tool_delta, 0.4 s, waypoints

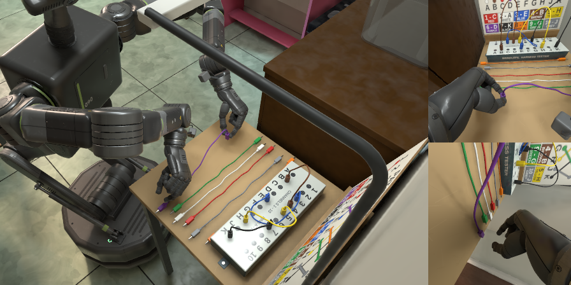R -140 840 478, -59 61 -53, 70 6 -71, 8, tips 15 30 124, 15 64 125, 6 44 75, -10 41 66, -21 39 60. L 44 831 693, -22 86 -46, -90 0 44, 1, tips 15 -36 124, 16 -58 126, 6 -45 63, -10 -42 56, -22 -42 51. Base. Camera 900, 0 79 62, 100 0 0

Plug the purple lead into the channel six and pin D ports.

R504500502500490498501t500500500i500500500m500500500r500499500l500500501 L500500499500502499499t501490497i502510497m500500500r500500500l500500500 B500500500
